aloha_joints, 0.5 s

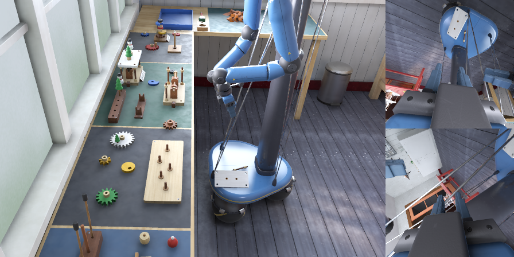R joints -24 -10 59 68 -81 -28, 138 34 754, -49 78 -38, 0 -44 -90, 28. L joints -1 -29 112 5 -102 13, 170 196 818, -33 -7 -94, 21 -98 0, 38. Torso joints 776. Base. Camera 398 1642 1774, -2 -80 -59, -100 0 3
[-0.020, -0.512, 1.951, 0.083, -1.779, 0.232, 0.41, -0.421, -0.182, 1.031, 1.182, -1.416, -0.483, 0.30, 0.776, 0.000, 0.000, 0.000]

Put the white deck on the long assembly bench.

[-0.020, -0.513, 1.965, 0.083, -1.791, 0.233, 0.41, -0.421, -0.193, 1.059, 1.179, -1.422, -0.466, 0.30, 0.750, 0.000, 0.000, -0.001]
